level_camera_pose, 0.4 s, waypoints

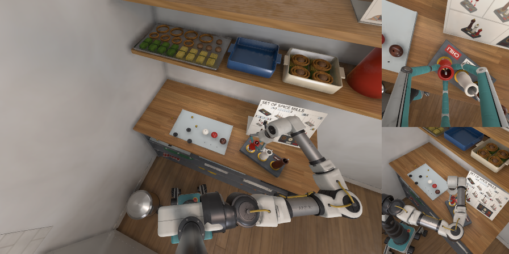R 437 878 356, 5 99 11, 83 2 -55, 31, tips 0 -21 199, 19 12 199, -18 11 199. Base. Camera 1012, -1 87 49, 100 1 0
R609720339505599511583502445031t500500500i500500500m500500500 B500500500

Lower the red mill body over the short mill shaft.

R609727339506599512583502445016t499509498i486492496m514492496 B500499500
